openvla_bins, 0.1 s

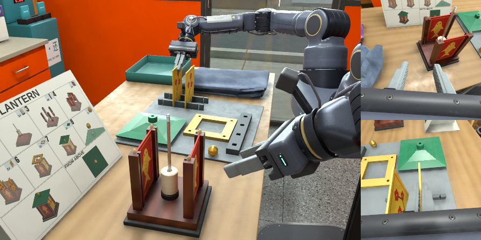R -12 -202 1354, -26 86 -43, -95 -14 29, 3. L 98 68 560, -63 35 69, 59 -37 72, 44. Base. Camera 582, -1 -89 -45

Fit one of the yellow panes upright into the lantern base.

128 117 123 128 128 128 0 128 128 128 128 128 128 103 128 128 128
